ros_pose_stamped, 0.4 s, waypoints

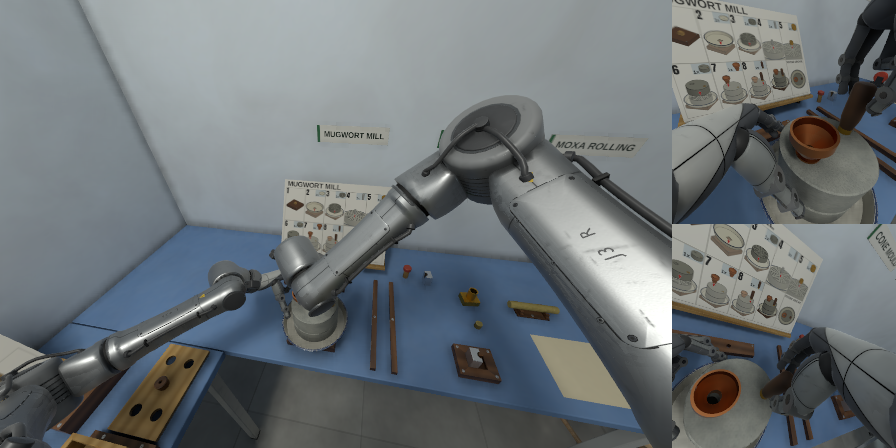R 534 97 205, 0 0 -100, 86 -51 0, 41, tips 14 22 134, 26 78 135, 7 79 135, -11 44 68. L 553 202 109, -14 -60 -79, -96 26 -3, 104, tips 9 10 133, 26 -112 135, 7 -111 135, -11 -43 71. Base. Camera 142 17 717, 80 13 -59, 16 -99 0
right_pose: {position: {x: 0.5338, y: 0.0974, z: 0.2049}, orientation: {x: -0.868, y: -0.497, z: -0.002, w: 0.001}}
right_gripper: {position: 0.0409}
right_thumb: {thumb_x: 0.0139, thumb_y: 0.0218, thumb_z: 0.1340}
right_index: {index_x: 0.0258, index_y: 0.0784, index_z: 0.1352}
right_middle: {middle_x: 0.0067, middle_y: 0.0794, middle_z: 0.1353}
right_ring: {ring_x: -0.0109, ring_y: 0.0440, ring_z: 0.0683}
left_pose: {position: {x: 0.5534, y: 0.2018, z: 0.1095}, orientation: {x: 0.569, y: -0.755, z: 0.210, w: 0.249}}
left_gripper: {position: 0.1037}
left_thumb: {thumb_x: 0.0087, thumb_y: 0.0102, thumb_z: 0.1329}
left_index: {index_x: 0.0256, index_y: -0.1122, index_z: 0.1349}
left_middle: {middle_x: 0.0069, middle_y: -0.1113, middle_z: 0.1354}
left_ring: {ring_x: -0.0106, ring_y: -0.0433, ring_z: 0.0706}
base: {forward: 0.0000, left: 0.0000, turn_left: 0.000}

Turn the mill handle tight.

right_pose: {position: {x: 0.5334, y: 0.0952, z: 0.2050}, orientation: {x: -0.867, y: -0.499, z: -0.003, w: -0.001}}
right_gripper: {position: 0.0406}
right_thumb: {thumb_x: 0.0138, thumb_y: 0.0219, thumb_z: 0.1341}
right_index: {index_x: 0.0258, index_y: 0.0788, index_z: 0.1351}
right_middle: {middle_x: 0.0066, middle_y: 0.0802, middle_z: 0.1355}
right_ring: {ring_x: -0.0109, ring_y: 0.0437, ring_z: 0.0706}
left_pose: {position: {x: 0.5534, y: 0.2019, z: 0.1095}, orientation: {x: 0.569, y: -0.756, z: 0.208, w: 0.247}}
left_thumb: {thumb_x: 0.0089, thumb_y: 0.0094, thumb_z: 0.1329}
left_index: {index_x: 0.0253, index_y: -0.1124, index_z: 0.1353}
left_middle: {middle_x: 0.0068, middle_y: -0.1124, middle_z: 0.1353}
left_ring: {ring_x: -0.0106, ring_y: -0.0433, ring_z: 0.0709}
